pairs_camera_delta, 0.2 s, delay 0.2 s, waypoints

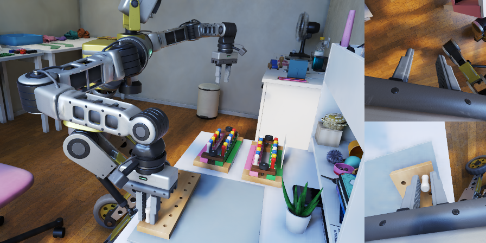R -74 203 629, -5 93 35, -93 -17 32, 18. L 175 -183 1277, -6 93 35, -81 16 -56, 39. Base. Camera 448, 5 -94 -35

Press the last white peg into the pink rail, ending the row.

R: position x=+1 y=-11 z=-4 rotation rx=+0.0 ry=+0.0 rz=+0.1 grip=-18 | L: position x=+0 y=+0 z=-1 rotation rx=-0.2 ry=-0.1 rz=-0.2 | base forward=+0 left=+0 turn_left=+0.0
